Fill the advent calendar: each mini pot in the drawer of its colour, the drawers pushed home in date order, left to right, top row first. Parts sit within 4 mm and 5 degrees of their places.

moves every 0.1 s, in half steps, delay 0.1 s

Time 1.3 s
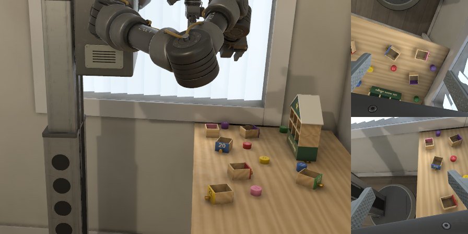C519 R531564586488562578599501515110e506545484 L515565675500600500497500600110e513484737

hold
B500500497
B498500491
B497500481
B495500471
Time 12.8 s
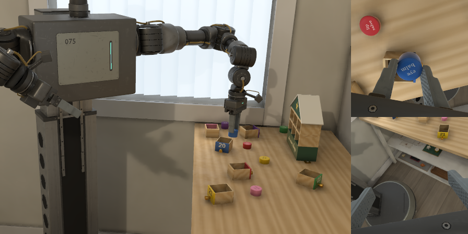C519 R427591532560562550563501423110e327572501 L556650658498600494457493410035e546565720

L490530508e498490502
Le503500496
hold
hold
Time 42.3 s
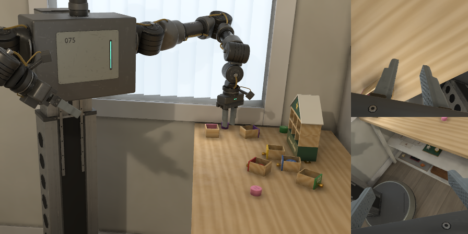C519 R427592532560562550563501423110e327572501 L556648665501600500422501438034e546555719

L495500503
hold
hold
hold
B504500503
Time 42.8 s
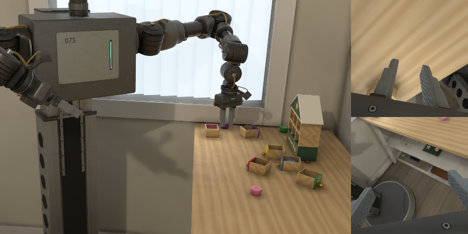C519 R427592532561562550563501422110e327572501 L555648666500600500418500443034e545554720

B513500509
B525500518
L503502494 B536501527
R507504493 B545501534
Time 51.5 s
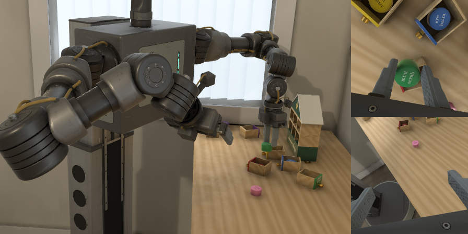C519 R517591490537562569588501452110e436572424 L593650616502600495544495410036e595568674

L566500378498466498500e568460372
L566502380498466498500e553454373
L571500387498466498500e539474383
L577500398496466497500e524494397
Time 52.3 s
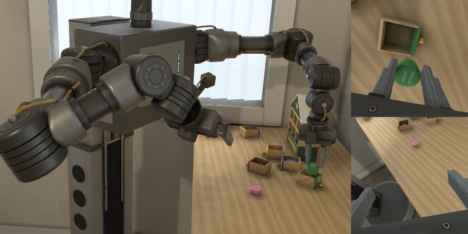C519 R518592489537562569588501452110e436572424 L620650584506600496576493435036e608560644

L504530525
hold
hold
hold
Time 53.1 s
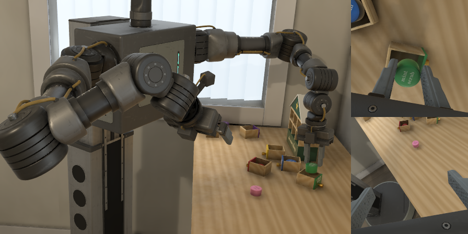C519 R517591490537562569588501452110e436572424 L622655592507600495576492435036e606562650

L498520500500500502500
L500526502
L500524502
L500522502
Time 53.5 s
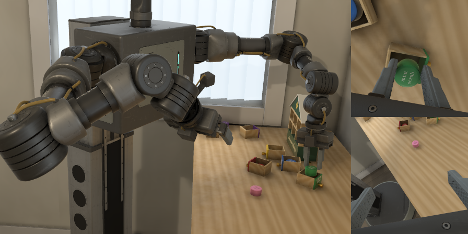C519 R517591490537562569588501452110e436572424 L622658592506600495576492435036e606564650

L498518500
L498512502
L495506503
L497504504502500502500
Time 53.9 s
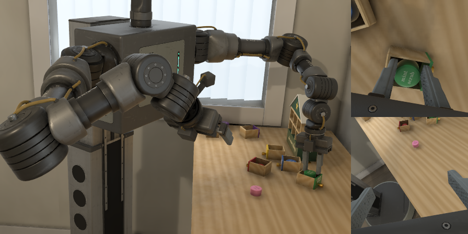C519 R517591490537562569588501452110e436572424 L621662592506600495576492435036e606567650

L498506502505500505500
L500512502507502507500
L502514500508502510500
L502510500
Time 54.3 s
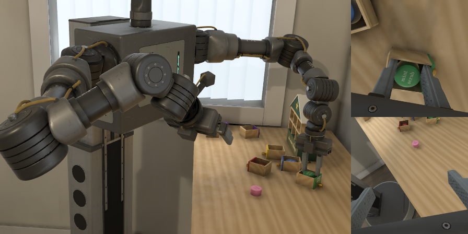C519 R517591490537562569588501452110e436572424 L621664593502600498575498434036e607568646

hold
L500500502
hold
hold
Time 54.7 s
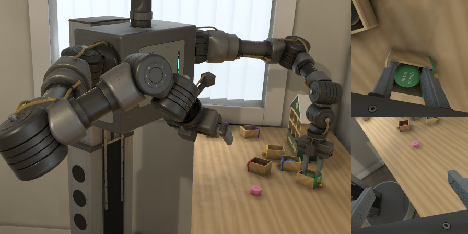C519 R517591490537562569588501452110e436572424 L621665593500600500575500434036e607568645

L500498500500500500518
L500496500
L500494500
L500494500
L498492500500508500500
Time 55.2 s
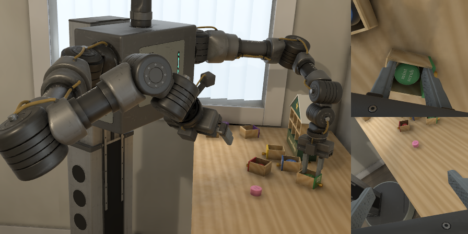C519 R517591490537562569588501452110e436572424 L621664593500600500575500434040e607568645

L498490500500522500500
L496492499500544500500
L492496499500564500500
L490498498500576500500e503488492
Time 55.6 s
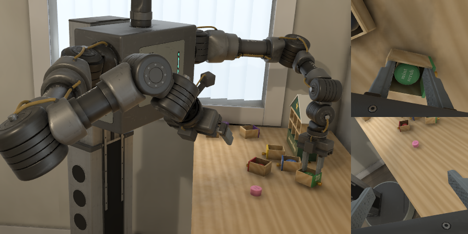C519 R517591490537562569588501452110e436572424 L621663593500600500559500419042e607566645

L492500499500582500500e503488492
L492500499500584500500e503488492
L490500498500584500500
L492498497500584500500
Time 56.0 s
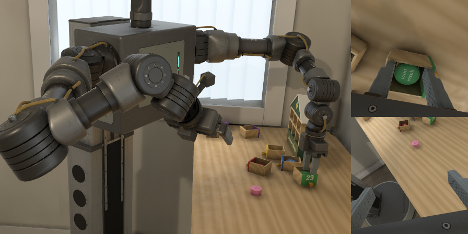C519 R517591490537562569588501452110e436572424 L619663593500600500504500400042e608564644

L492500499500584500500
L490500498500584500500
L490500498500584500500
L492500497500584500500e501488492
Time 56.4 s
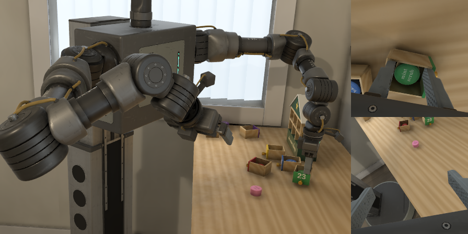C519 R517591490537562569588501452110e436572424 L617663592500600501453500412042e608563644

L492500499500584500500e501486492
L490498498500584500500e501486494
L490500498500584500500
L492500499500584500500
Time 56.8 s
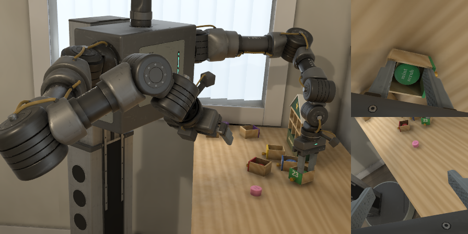C519 R517592490537562569588501452110e436572424 L615663592500600500407501462042e608560642

L492500499500582500500
L492500499500578500500e500506502
L492500499500572500500e499508504
L494508499500550500500
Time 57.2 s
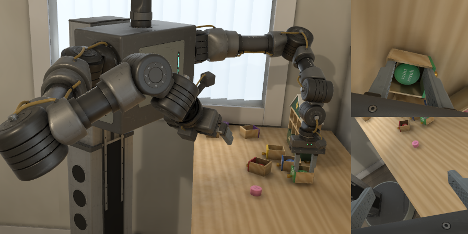C519 R517591490537562569588501452110e436572424 L614663591501600500402501520042e608560642

L498514500500528500500
L500512500500512500500
hold
L500504502500500500500
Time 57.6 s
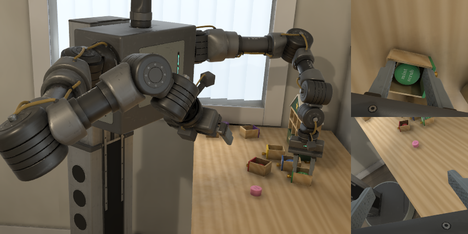C519 R517591490537562569588501452110e436572424 L613665591500600500407500538042e608561642

hold
hold
hold
hold
L500504502500500500492
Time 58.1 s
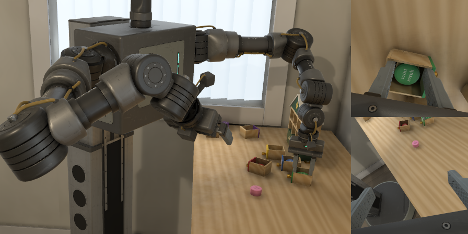C519 R517591490537562569588501452110e436572424 L613665591500600500408500538042e608561642

hold
hold
L500502500500498500500
hold
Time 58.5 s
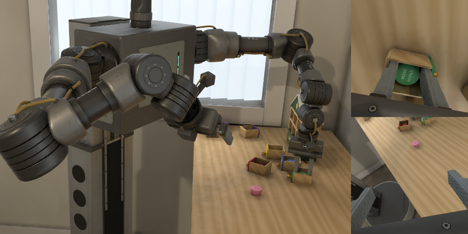C519 R517591490537562569588501452110e436572424 L613665591500600500408500538034e608561642

L500488498
L500470498
L481450491500496500500
L451436477500494500500
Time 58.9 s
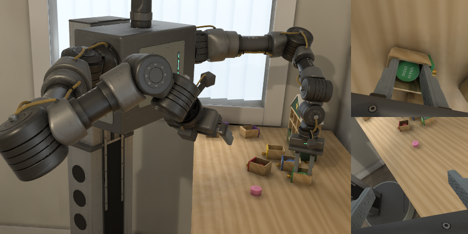C519 R518591490537562569588501452110e436572424 L612659591500600500407500537034e608558642

L420450459500490500500
L398480447500486500500
L386504443500484500500e510502410
L383510441500484502500
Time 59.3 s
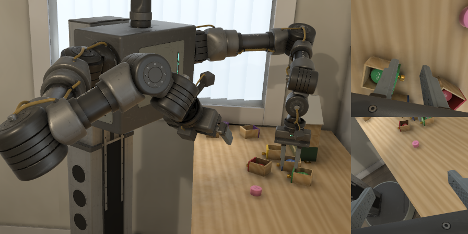C519 R517591490537562569588501452110e436572424 L592654581501600500404501529034e609556631

L386508443500484502500
L390508446500484502500
L422516462500488500500
L461530481
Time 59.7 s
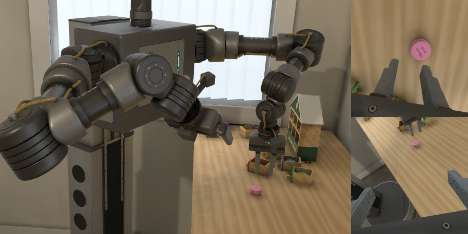C519 R517591490537562569588501452110e436572424 L572655570500600500402500520034e609558613

L491528496
hold
hold
hold
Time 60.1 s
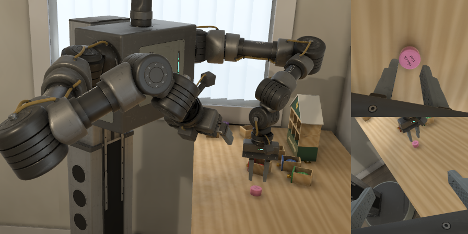C519 R518591490537562569588501452110e436572424 L569660569500600500402500518034e608563606

hold
hold
L502518502500500502522
L502534502
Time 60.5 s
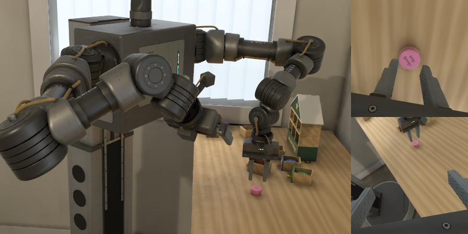C519 R517591490537562569588501452110e436572424 L569661569500600500402500518034e608564607

L502540502
L500536500
L500524500
hold
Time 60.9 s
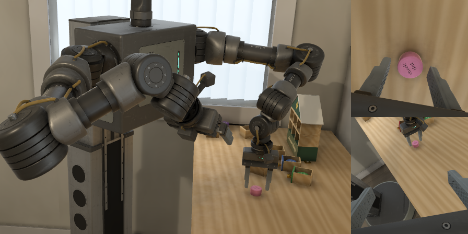C519 R517591490537562569588501452110e436572424 L569668569499600500402499518056e608570607

hold
hold
L500500500500500500460
L500500500500500500460
L500500500500500500460
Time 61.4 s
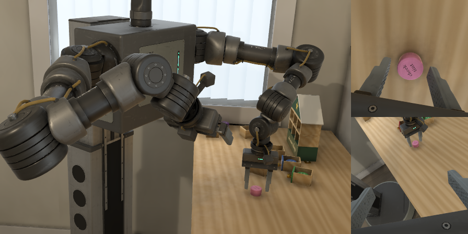C519 R517591490537562569588501452110e436572424 L570668569500600500402500518046e608570607

L500500500500500500460
L500500500500500500490
L498500500500500500490
L498492500500500500490
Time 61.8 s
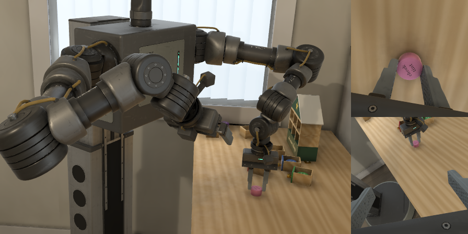C519 R517591490537562569588501452110e436572424 L569668569500600500402500518035e608570607

L500478500e501476496
L500454500
L500428502
L500424502
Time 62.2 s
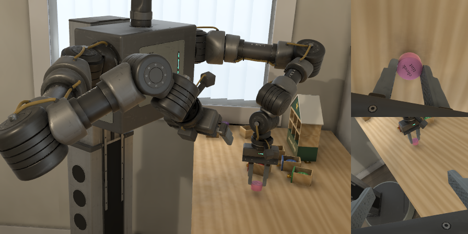C519 R517591490537562569588501452110e436572424 L569659569500600500402500518035e608562607

L500442500
L500468500
L502486500
hold
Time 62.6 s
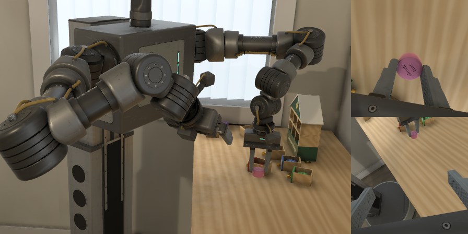C519 R517591490537562569588501452110e436572424 L569651570500600500402500518035e608555608

L500500500
hold
L502500498
L518500491500492498500
L540502479500480498500
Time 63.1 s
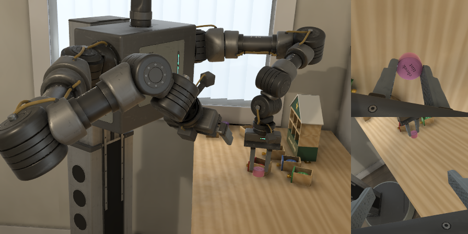C519 R517591490537562569588501452110e436572424 L571651569500600500401500516035e608555608

L576504461499462496500e501494508
L607506448499448494500e500494502
L620506442499442492500e498498489
L618506442501442492500
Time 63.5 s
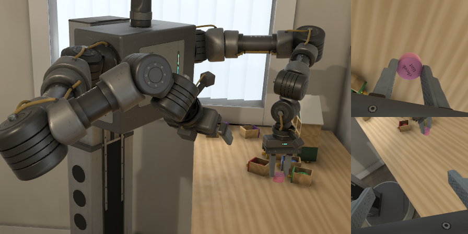C519 R517591490537562569588501452110e436572424 L591652559503600501402503483035e608554608

L592504453501456492500
L561502468501470494500
L529502485501484496500
hold
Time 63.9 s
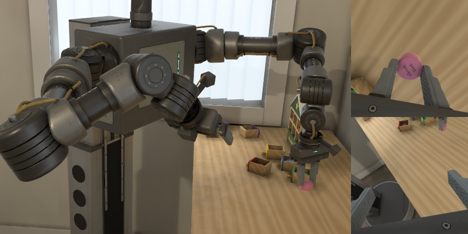C519 R517591490537562569588501452110e436572424 L605653552506600503409507459035e607556603

hold
hold
hold
B500500502
B500500508
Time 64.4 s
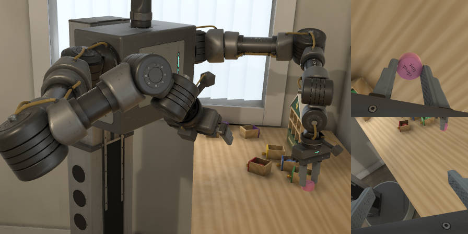C519 R517591490537562569588501452110e436572424 L605653552506600503409507459035e607556603

B500500517
B500500526
L502500502 B500500534
R502500502 B500500542
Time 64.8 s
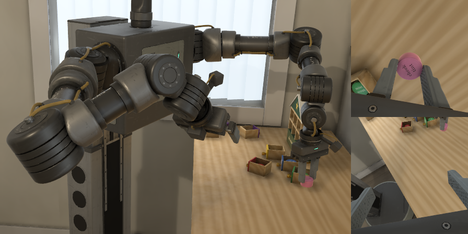C519 R524591494532562572591501458110e447572422 L606653562506600504412507453035e605556614

R502500502 L499500504 B500500549
B500500556
B500500563
B500500567
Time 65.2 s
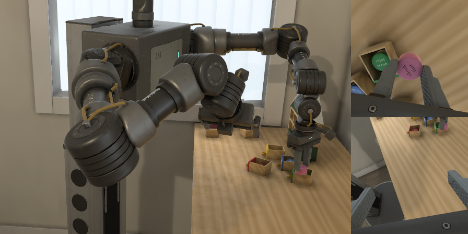C519 R536592504522562576596501472110e467572422 L608653584506600505420507441035e600556631

B500500572
L500498502 B500500576
R500498502 B500500578
B500500580
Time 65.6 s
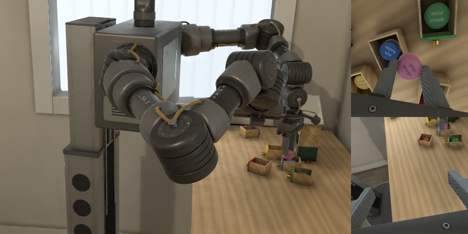C519 R553591525502562579600501497110e511572429 L602653620504600506437507422035e581556667

R500500502 B500500581
B500500582
B500500580
B500500579
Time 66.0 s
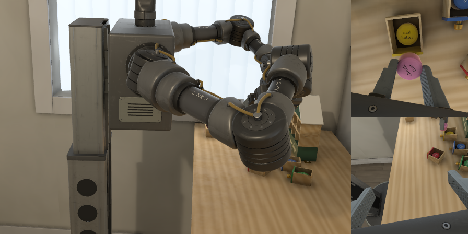C519 R564592549482562577598501522110e547572445 L588653653503600507458507409035e557556694

B500500576
B500500571
B500500566
B500500561
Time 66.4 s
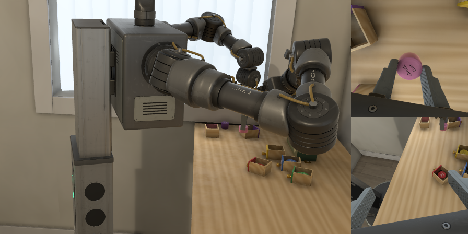C519 R569592572466562571590501543110e575572467 L569653679501600507479507402035e529556712

L500500498 B500500555
B500500548
B500500541
B500500533
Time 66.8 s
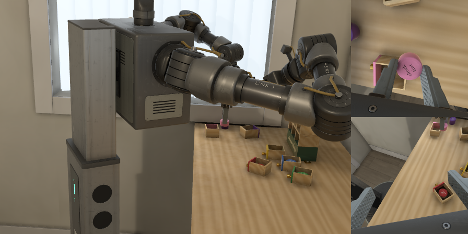C519 R569592588456562565583501556110e590572485 L553653694500600507494507400035e509556720

R501500496 B500500525
L502498498 B500500515
R501500496 B500500507
hold
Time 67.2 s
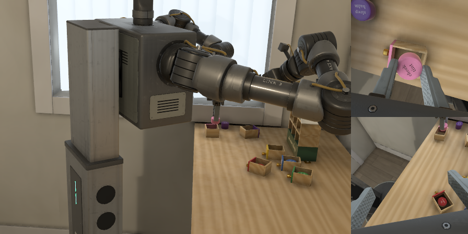C519 R568592594452562562580501560110e595572492 L547653699500600507500507400035e502556722

L500500498
hold
hold
hold
L489508506500498500500
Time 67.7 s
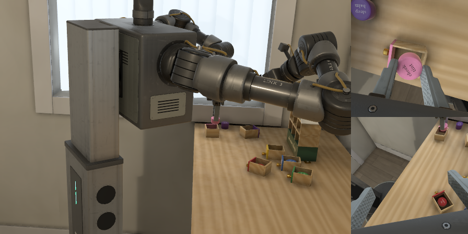C519 R568592594452562562580501560110e595572492 L547653699500600507500507400035e502556722

L479520513500494500500
L484532511
L493538507
L500532502
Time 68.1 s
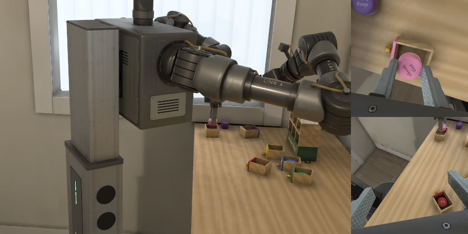C519 R568591593452562562580501560110e595572492 L545657700499600507502507400035e500560724

L500522498
L501514496496500499500
L498514498494500499500
L498518500490500498500
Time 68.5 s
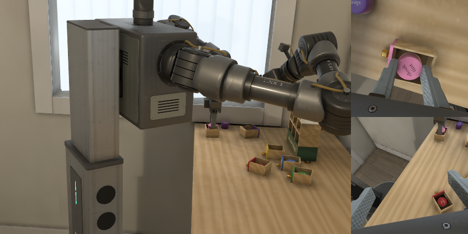C519 R568592593452562562580501560110e595572492 L545662700499600506502506400035e501562723

L500520500490500498500
L502514502
L502506500498500500500
L498500500
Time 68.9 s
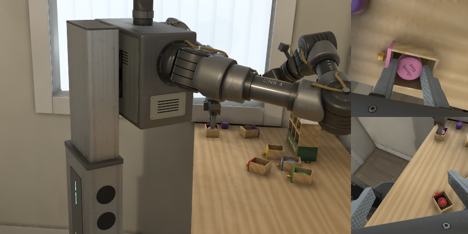C519 R568592594452562562580501560110e595572492 L545665700500600501502501400035e499565725

L498498500
hold
hold
L500498500500500500519
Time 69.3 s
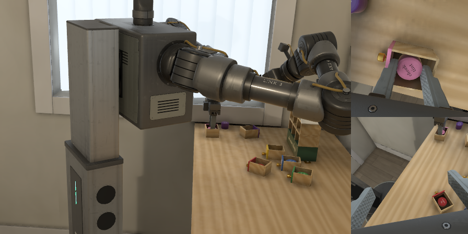C519 R568592594452562562580501560110e595572492 L545665700500600500502500400035e498565725

L500496498
L500494498
L502494498500498500500
L512492492500490500500
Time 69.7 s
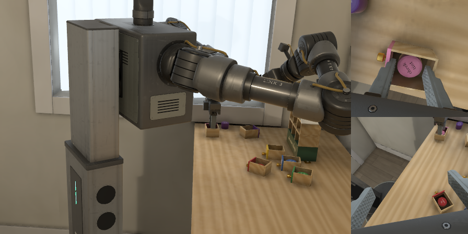C519 R568592593452562562580501560110e595572492 L545664700500600500503500400042e498565725

L530490479500476500500
L560492458500450500500
L586498440500428502500
L602500427500416500500
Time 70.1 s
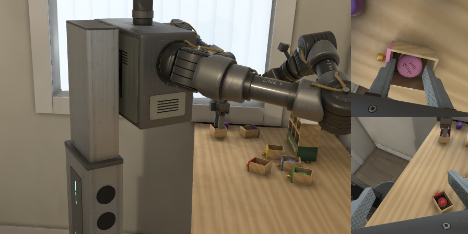C519 R568591594452562562580501560110e595572492 L556663692500600500535500406042e508567717

L607500424500410500500
L605500425500410500500e588512394
L607500426500410500500e583508379
L604498427502412498500e576512367
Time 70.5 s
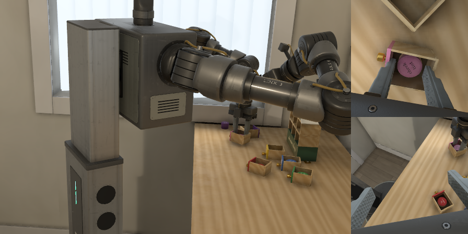C519 R568592594452562562580501560110e595572492 L579663677499600499585500447042e527570695

L593502433502420500500e564510355
L567508453502442498500e547510382
L541512475502468498500e523514419
L518512493500486498500e509514461
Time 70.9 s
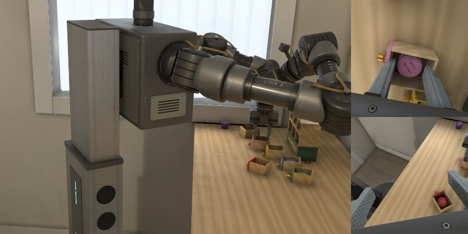C519 R569592593452562563580501560110e595572492 L593665666499600500599501487042e537573670

hold
hold
hold
L500502502
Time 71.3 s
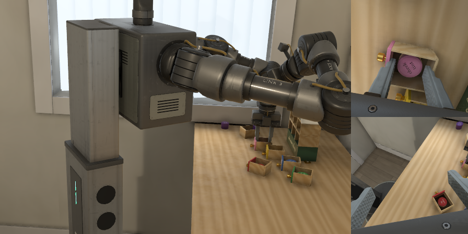C519 R568592593452562562580501560110e595572492 L594665666499600500599501489042e537574668

hold
hold
L500502502500500500492
hold
hold
